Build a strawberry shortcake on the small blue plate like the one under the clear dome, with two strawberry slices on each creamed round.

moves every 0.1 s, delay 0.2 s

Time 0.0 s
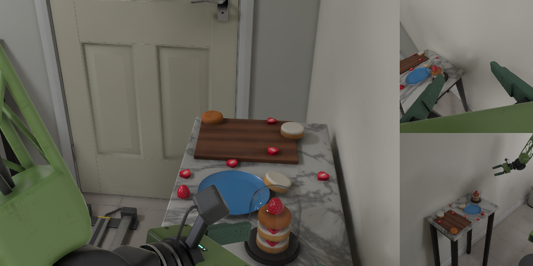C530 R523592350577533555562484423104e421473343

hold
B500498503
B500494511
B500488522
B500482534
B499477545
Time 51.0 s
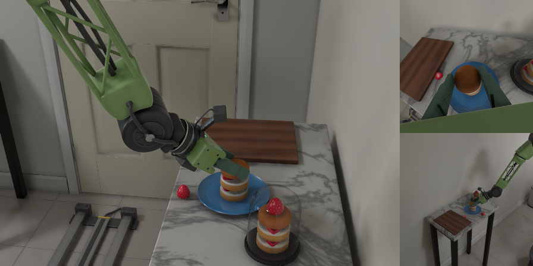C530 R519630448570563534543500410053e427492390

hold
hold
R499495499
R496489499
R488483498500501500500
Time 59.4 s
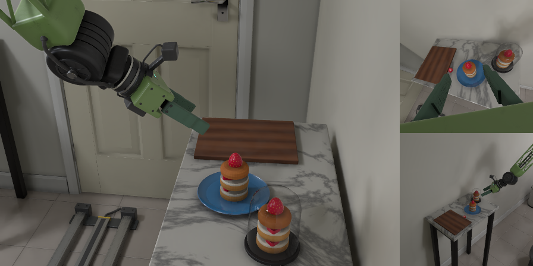C530 R499599440572564525533500406070e397471373

done
